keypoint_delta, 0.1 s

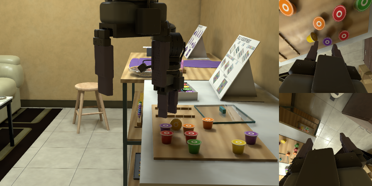R -8 111 520, 0 100 0, -80 0 -60, 94. L 90 306 999, 0 100 0, -57 0 -82, 48. Base. Camera 389, 0 24 97, 100 -1 0

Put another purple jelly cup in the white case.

R500500500 L494509495502500499500500500 B500500500
